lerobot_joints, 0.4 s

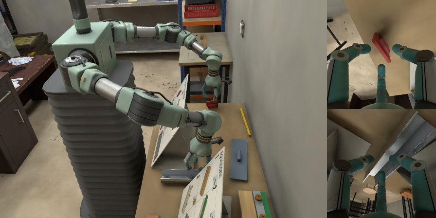R joints 89 41 -122 82 -100 79 -75, 488 -309 73, -21 1 -98, -2 -100 0, 36, tips 0 -26 146, 22 13 147, -22 13 147. L joints 81 27 -106 64 -112 80 -62, 601 217 71, 0 0 -100, 21 -98 0, 49, tips 0 33 147, 28 -16 146, -28 -16 146. Torso joints 491. Base. Camera 470 -1105 909, -10 82 -56, 99 7 -7
{"right_j1.pos": 88.9, "right_j2.pos": 41.3, "right_j3.pos": -121.8, "right_j4.pos": 82.1, "right_j5.pos": -99.9, "right_j6.pos": 78.7, "right_j7.pos": -75.2, "right_grip.pos": 25, "right_thumb_x.pos": 0.0, "right_thumb_y.pos": -25.8, "right_thumb_z.pos": 146.3, "right_index_x.pos": 22.3, "right_index_y.pos": 13.0, "right_index_z.pos": 146.8, "right_middle_x.pos": -22.3, "right_middle_y.pos": 13.1, "right_middle_z.pos": 146.8, "left_j1.pos": 80.8, "left_j2.pos": 26.7, "left_j3.pos": -106.2, "left_j4.pos": 64.3, "left_j5.pos": -111.7, "left_j6.pos": 80.1, "left_j7.pos": -62.3, "left_grip.pos": 34, "left_thumb_x.pos": 0.0, "left_thumb_y.pos": 32.6, "left_thumb_z.pos": 146.9, "left_index_x.pos": 27.9, "left_index_y.pos": -16.1, "left_index_z.pos": 146.4, "left_middle_x.pos": -27.9, "left_middle_y.pos": -16.1, "left_middle_z.pos": 146.4, "t1.pos": 490.9, "forward.pos": 0.0, "left.pos": 0.0, "turn_left.pos": 0.0}

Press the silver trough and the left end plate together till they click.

{"right_j1.pos": 86.1, "right_j2.pos": 40.7, "right_j3.pos": -121.5, "right_j4.pos": 80.4, "right_j5.pos": -100.2, "right_j6.pos": 76.7, "right_j7.pos": -74.9, "right_grip.pos": 15, "right_thumb_x.pos": 0.0, "right_thumb_y.pos": -19.3, "right_thumb_z.pos": 147.3, "right_index_x.pos": 15.1, "right_index_y.pos": 8.7, "right_index_z.pos": 146.9, "right_middle_x.pos": -15.1, "right_middle_y.pos": 8.7, "right_middle_z.pos": 146.9, "left_j1.pos": 79.0, "left_j2.pos": 26.1, "left_j3.pos": -106.0, "left_j4.pos": 62.7, "left_j5.pos": -111.9, "left_j6.pos": 78.7, "left_j7.pos": -61.8, "left_grip.pos": 24, "left_thumb_x.pos": 0.0, "left_thumb_y.pos": 23.1, "left_thumb_z.pos": 146.9, "left_index_x.pos": 22.0, "left_index_y.pos": -13.2, "left_index_z.pos": 146.4, "left_middle_x.pos": -21.9, "left_middle_y.pos": -12.3, "left_middle_z.pos": 146.4, "t1.pos": 490.8, "forward.pos": 0.1, "left.pos": -0.2, "turn_left.pos": 0.0}
